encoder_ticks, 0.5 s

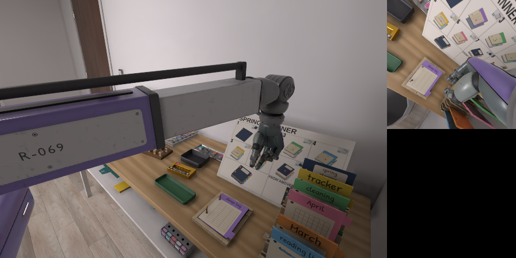R joints 0 94 216 0 -93 -17, 713 4 212, -57 -17 -80, 77 24 -60, 16, tips 15 32 122, 24 63 123, 6 63 123, -8 31 78, -18 32 70. Torso joints 693. Base. Camera 321 -305 517, 46 80 -38, 87 -49 1
2050,3116,216,2050,985,1851,16,15,32,122,24,63,123,6,63,123,-8,31,78,-18,32,70,693,0,0,2048

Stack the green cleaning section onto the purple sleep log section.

2161,3182,174,2164,1142,1739,16,15,32,122,24,63,123,6,63,122,-8,31,77,-18,32,71,693,0,0,2048
